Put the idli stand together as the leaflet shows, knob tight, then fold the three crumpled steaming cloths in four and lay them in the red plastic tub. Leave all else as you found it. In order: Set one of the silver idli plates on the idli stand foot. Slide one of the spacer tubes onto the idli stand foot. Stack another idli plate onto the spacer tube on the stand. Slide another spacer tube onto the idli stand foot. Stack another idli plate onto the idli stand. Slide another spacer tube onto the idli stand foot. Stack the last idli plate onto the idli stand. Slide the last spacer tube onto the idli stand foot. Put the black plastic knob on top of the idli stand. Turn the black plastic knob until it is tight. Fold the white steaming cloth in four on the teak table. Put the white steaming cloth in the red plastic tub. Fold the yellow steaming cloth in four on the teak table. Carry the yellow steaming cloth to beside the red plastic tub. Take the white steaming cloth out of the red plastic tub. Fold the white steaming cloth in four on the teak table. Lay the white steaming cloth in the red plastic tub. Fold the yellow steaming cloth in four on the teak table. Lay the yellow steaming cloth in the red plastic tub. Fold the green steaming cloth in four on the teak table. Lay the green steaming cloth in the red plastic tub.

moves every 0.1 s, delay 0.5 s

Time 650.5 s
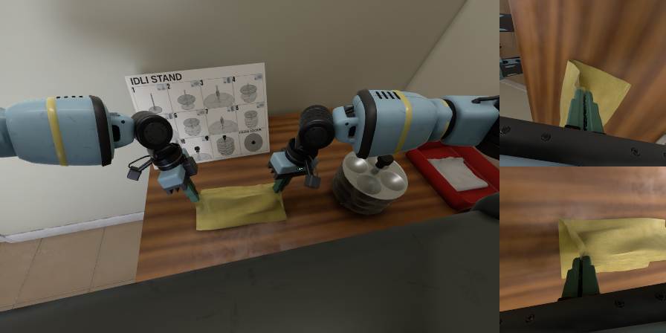C552 R520620321474595486410471467002e607548308 L465620313527592473489531594002e398536282

R501517510498506500500 L500517512496501500500
R501515508498504500500 L501515509497501499500
R500512507499503500500 L500512507
R500509504499503500500 L500509505499500500500
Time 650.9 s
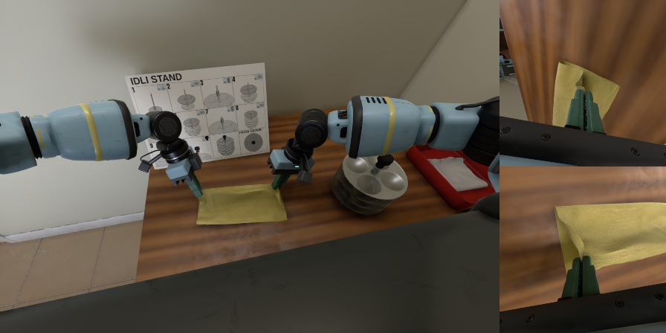C552 R521627327471595485407469480002e605551309 L465627320528589465492539592002e406544286

R500504502 L500505502499500500500
hold
L500500500
hold
